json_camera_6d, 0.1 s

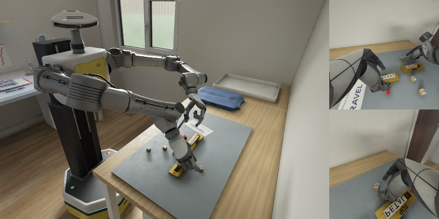R 132 229 750, 56 70 44, 6 50 -87, 22, tips 14 24 134, 16 77 136, 7 47 80, -11 44 71. L 138 63 903, -36 93 1, -83 -33 45, 26, tips 14 -21 134, 16 -81 135, 7 -47 80, -11 -43 71. Base. Camera 622, 2 -87 -50
{"right": {"position": [0.132, 0.229, 0.750], "rotation": [0.828, -0.510, -0.233, 0.064, 0.498, -0.865], "gripper": 0.022, "thumb": [0.014, 0.024, 0.134], "index": [0.016, 0.077, 0.136], "middle": [0.007, 0.047, 0.080], "ring": [-0.011, 0.044, 0.071]}, "left": {"position": [0.138, 0.063, 0.903], "rotation": [-0.422, -0.151, -0.894, -0.832, -0.328, 0.448], "gripper": 0.026, "thumb": [0.014, -0.021, 0.134], "index": [0.016, -0.081, 0.135], "middle": [0.007, -0.047, 0.080], "ring": [-0.011, -0.043, 0.071]}, "base": [0.000, 0.000, 0.000]}

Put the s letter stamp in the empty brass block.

{"right": {"position": [0.150, 0.241, 0.756], "rotation": [0.827, -0.512, -0.234, 0.063, 0.498, -0.865], "gripper": 0.017, "thumb": [0.015, 0.028, 0.134], "index": [0.016, 0.071, 0.136], "middle": [0.007, 0.047, 0.080], "ring": [-0.011, 0.044, 0.071]}, "left": {"position": [0.138, 0.064, 0.903], "rotation": [-0.422, -0.151, -0.894, -0.832, -0.329, 0.447], "gripper": 0.027, "thumb": [0.014, -0.021, 0.134], "index": [0.016, -0.081, 0.135], "middle": [0.007, -0.047, 0.081], "ring": [-0.011, -0.043, 0.071]}, "base": [0.000, 0.000, 0.000]}
